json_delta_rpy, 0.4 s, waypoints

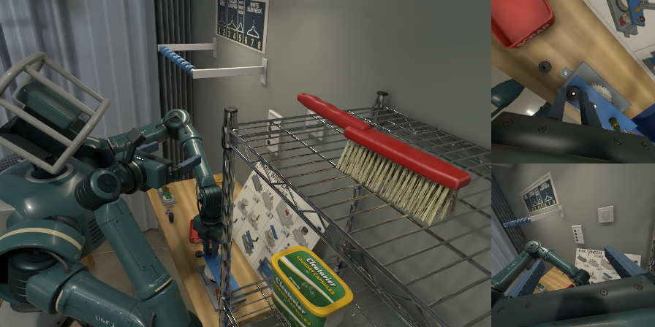R 324 -84 500, 63 77 -7, 77 -63 0, 110. L 421 48 79, -1 -1 -100, 67 -74 0, 25. Base. Camera 332 -787 850, 19 86 -47, 98 -19 5

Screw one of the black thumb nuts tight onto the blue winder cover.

{"right": {"position": {"x": 1.2, "y": -0.2, "z": -0.3}, "rotation": {"roll": 0.0, "pitch": 0.1, "yaw": 0.0}}, "left": {"position": {"x": 5.3, "y": -0.2, "z": -0.1}, "rotation": {"roll": 0.0, "pitch": -1.4, "yaw": -52.5}, "grip": 0.00}, "base": {"forward": 0.1, "left": 0.0, "turn_left": 0.0}}
